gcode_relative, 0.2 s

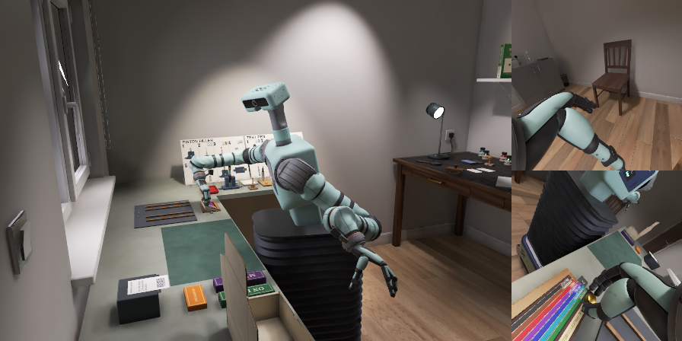R 408 -368 43, 0 0 -100, -29 96 0, 21, tips 13 22 104, 20 56 105, 5 56 105. L -48 627 116, 23 52 -82, 91 -42 -2, 81, tips 13 10 103, 18 -89 104, 3 -90 105. Base. Camera 316 1463 649, -9 -97 -24, -100 9 -2

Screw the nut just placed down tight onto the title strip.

T1 G91 G1 X0.4 Y-0.5 Z0.7 A0.3 B-0.1 C3.8 S21.4
